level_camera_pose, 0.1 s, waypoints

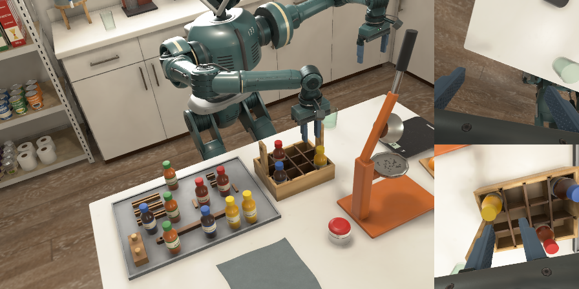R 183 786 1010, 0 100 0, -93 0 -36, 34. L 479 722 1380, 0 100 0, -86 0 -51, 110. Base. Camera 1720, -9 61 79, 99 15 0
R546696503500600500407500464034 L620680595500600500414500449110 B500500500

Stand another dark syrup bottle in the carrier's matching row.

R530688500500600500407500464039
